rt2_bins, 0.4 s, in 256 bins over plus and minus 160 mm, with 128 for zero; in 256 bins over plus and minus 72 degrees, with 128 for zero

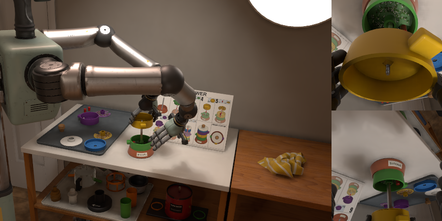R 604 -85 168, -4 54 -84, -100 -7 0, 126, tips 0 -75 145, 23 74 147, 0 74 147, -23 74 147. L 594 122 187, -2 43 -90, -100 -6 0, 105, tips 0 63 145, 23 -57 146, 0 -59 146, -23 -55 147. Base. Camera -217 -1292 937, 51 76 -39, 84 -53 6

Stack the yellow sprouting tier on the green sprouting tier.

0 128 128 128 128 128 128 0 128 128 128 128 128 128 128 128 128 128 128 128 129 128 84 128 128 128 74 128 128 128 128 128 128 128 128 128 128 128 128 128 128 128
